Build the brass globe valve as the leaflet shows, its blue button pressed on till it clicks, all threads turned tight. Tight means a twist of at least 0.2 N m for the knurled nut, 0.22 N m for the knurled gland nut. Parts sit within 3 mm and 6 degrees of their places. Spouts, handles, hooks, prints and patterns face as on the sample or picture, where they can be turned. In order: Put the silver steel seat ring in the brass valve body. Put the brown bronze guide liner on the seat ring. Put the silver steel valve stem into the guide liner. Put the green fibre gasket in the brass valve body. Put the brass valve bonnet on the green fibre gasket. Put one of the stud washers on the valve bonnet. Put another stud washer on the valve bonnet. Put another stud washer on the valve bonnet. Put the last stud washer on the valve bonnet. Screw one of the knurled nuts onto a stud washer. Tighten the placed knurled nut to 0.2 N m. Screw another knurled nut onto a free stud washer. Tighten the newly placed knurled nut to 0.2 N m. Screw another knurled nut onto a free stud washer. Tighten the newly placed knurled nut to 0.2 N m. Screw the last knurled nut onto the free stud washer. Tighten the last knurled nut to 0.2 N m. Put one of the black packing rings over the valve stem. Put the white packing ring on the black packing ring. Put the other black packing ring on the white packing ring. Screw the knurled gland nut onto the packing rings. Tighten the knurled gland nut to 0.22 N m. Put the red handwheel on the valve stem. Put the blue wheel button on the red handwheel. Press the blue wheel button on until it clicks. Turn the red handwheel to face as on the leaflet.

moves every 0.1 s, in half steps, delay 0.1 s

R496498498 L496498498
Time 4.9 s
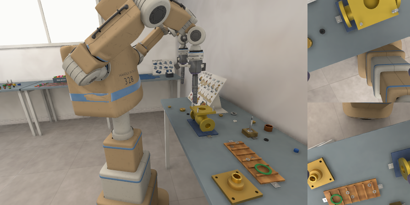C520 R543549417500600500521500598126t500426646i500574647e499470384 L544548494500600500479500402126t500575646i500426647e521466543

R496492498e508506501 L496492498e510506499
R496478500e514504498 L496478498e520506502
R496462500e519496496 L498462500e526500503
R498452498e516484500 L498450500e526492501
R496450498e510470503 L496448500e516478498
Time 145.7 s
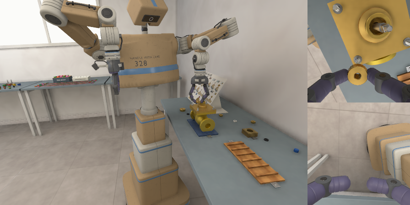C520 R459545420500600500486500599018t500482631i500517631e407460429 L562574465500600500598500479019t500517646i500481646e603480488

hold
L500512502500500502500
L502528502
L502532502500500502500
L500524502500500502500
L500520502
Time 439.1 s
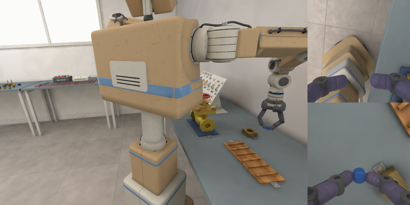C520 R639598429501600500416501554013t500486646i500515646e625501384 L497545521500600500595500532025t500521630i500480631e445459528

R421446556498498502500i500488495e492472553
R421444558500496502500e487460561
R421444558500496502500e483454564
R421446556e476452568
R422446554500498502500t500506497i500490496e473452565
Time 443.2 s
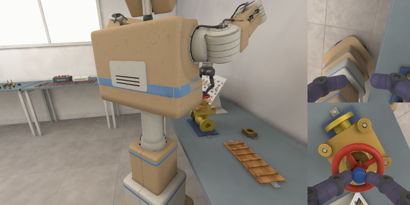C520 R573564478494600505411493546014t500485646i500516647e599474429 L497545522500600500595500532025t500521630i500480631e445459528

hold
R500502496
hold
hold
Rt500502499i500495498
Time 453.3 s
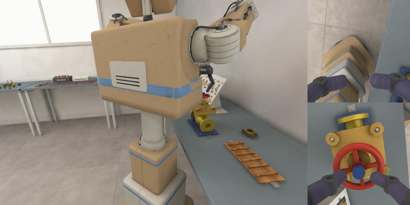C520 R572563479500600500401500514030t500476646i500523647e593470432 L497545522500600500595500532025t500521630i500480631e445459528

R500498496500404500500
R500498496500404500500
R500498496500402500500
R500496496500410500500e482482500
R500498496500442500500
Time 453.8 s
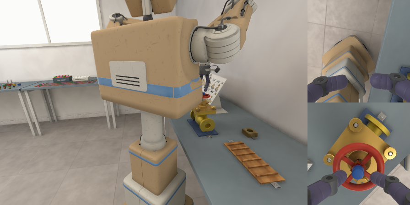C520 R572563479500600500433500426030t500476646i500523647e589465432 L497545522500600500595500532025t500521630i500480631e445459528

R500498496500480500500
hold
R500496498
hold
Rt500494500i500506500
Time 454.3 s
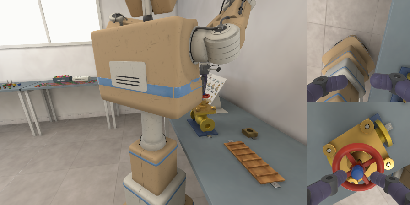C520 R572563479500600500454500411030t500476646i500523647e587463432 L497545522500600500595500532025t500521630i500480631e445459528

Rt500482500i500518500
R498498496502500502500t500472500i500529500
R500504496t500476500i500525500
R500512496
R500518496
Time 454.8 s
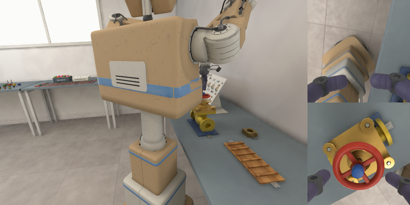C520 R572563479499600500454500411081t500450647i500547647e588464432 L497545522500600500595500532025t500521630i500480631e445459528

R500520496
R500518496
R498516496
R500510498
R500504496
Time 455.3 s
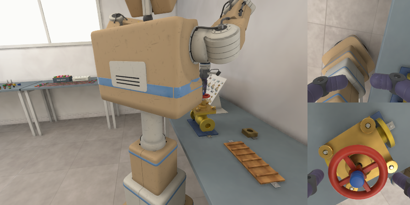C520 R572568479499600500454500411092t500445646i500553647e589467434 L497545522500600500595500532025t500521630i500480631e445459528

R500502496
hold
hold
Rt500506500i500495500
hold
hold
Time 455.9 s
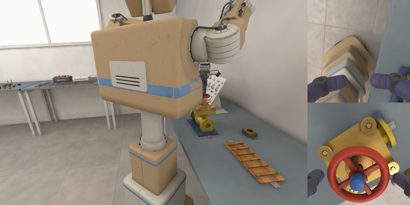C520 R572569479499600500454500411090t500446646i500553647e589468434 L497545522500600500595500532025t500521630i500480631e445459528

Ri500496500
hold
Rt500502500
Rt500499500
Rt500504500i500491500
Rt500510500i500483499
Rt500514499i500479498
Ri500481498
hold
R499498494t500511500i500484499
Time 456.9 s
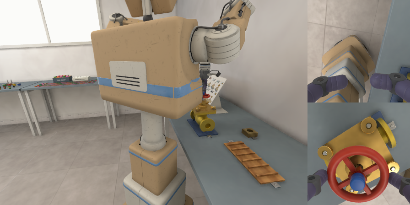C520 R572570479499600500454500411077t500452646i500545647e589468434 L497545522500600500595500532025t500521630i500480631e445459528

Rt500509500i500487499
R499498494t500507500i500490500
Rt500506500i500493500
Rt500505500i500494500
Rt500504500i500494500
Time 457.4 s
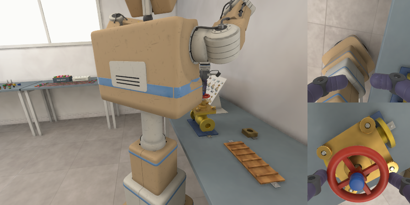C520 R572570478500600500454500411078t500451646i500546647e589468434 L497545522500600500595500532025t500521630i500480631e445459528

hold
Rt500507500i500492500
hold
R501498494
Ri500491499
R499498494
hold
Rt500505500i500494500
Rt500502500i500498500
R500498496t500499500i500501500
Rt500497500i500504500
Rt500495500i500506500
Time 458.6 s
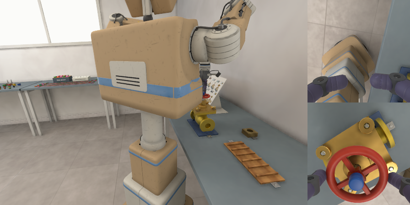C520 R572570478500600500454500411079t500450646i500545647e589468433 L497545522500600500595500532025t500521630i500480631e445459528

Rt500494500i500508500
Rt500498500
Ri500503500
Rt500502500
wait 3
R503480494
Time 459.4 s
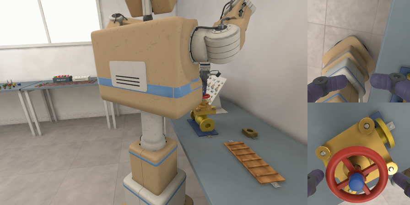C520 R572570478499600500454500411092t500446646i500554647e589468434 L497545522500600500595500532025t500521630i500480631e445459528

R505462489
R518452468500504500500
R532448445500512500500
R544450428500516500500
R549454419500516500500e541464424
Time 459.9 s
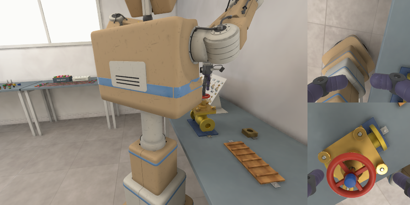C520 R575562474500600501452500412091t500446646i500554647e593461426 L497545522500600500595500532025t500521630i500480631e445459528

R552456415498518500500e537468418
R550458415498518500500e542482414
R547460421498516500500e546496415
R544464428498514500500e533496423
R534472445498512500500
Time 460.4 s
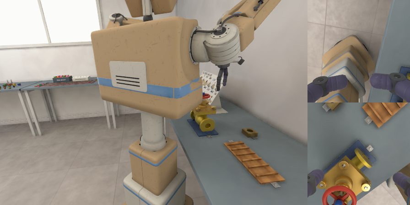C520 R589550451500600501438501422091t500446646i500554647e605455402 L497545522500600500595500532025t500521630i500480631e445459528

R520480464498508500500
R508488481498504500500
hold
hold
hold
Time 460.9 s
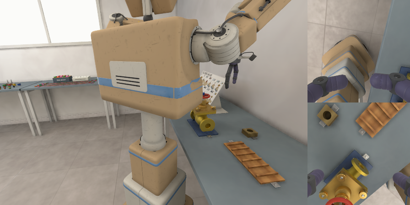C520 R594545443500600501433500426091t500446646i500554647e608454392 L497545521500600500595500532025t500521630i500480631e445459528

hold
hold
R498498500
R496498500
hold
hold
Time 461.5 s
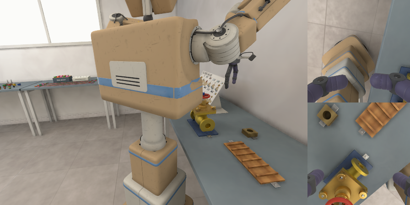C520 R594545443500600500433500426091t500446646i500554647e608454393 L497545521500600500595500532025t500521630i500480631e445459528

hold
hold
hold
hold
hold
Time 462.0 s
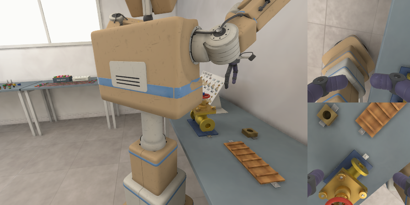C520 R594545443500600500433500426091t500446646i500554647e608454393 L497545521500600500595500532025t500521630i500480631e445459528

hold
hold
hold
hold
hold
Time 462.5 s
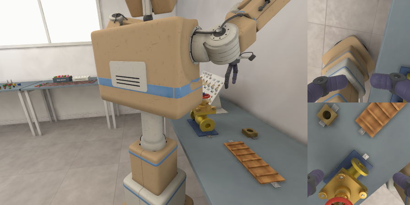C520 R594545443500600500433500426091t500446646i500554647e608454393 L497545522500600500595500532025t500521630i500480631e445459528

done
